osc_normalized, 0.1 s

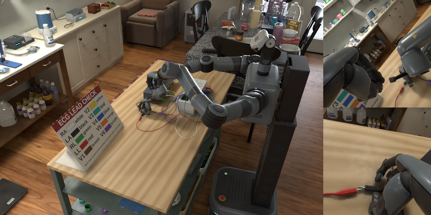R 731 37 7, 11 31 -95, 81 -58 -10, 12, tips 17 27 108, 26 66 109, 6 44 75, -13 40 67. L 615 141 292, 16 -11 -98, -83 52 -19, 0, tips 15 -39 121, 24 -49 124, 6 -51 125, -13 -51 121. Base. Camera 177 1485 1129, 24 -79 -57, -96 -28 0

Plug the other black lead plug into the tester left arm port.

[0.001, 0.000, -0.011, 0.000, 0.000, 0.000, 0.76, 0.000, 0.000, 0.000, 0.000, 0.000, 0.000, 0.000, 0.000, 0.000, 0.000, 0.000, 0.000, 0.000, 0.000, 0.000, 0.000, 0.000, 0.000, 1.00, 0.000, 0.000, 0.000, 0.000, 0.000, 0.000, 0.000, 0.000, 0.000, 0.000, 0.000, 0.000, 0.000, 0.000, 0.000]
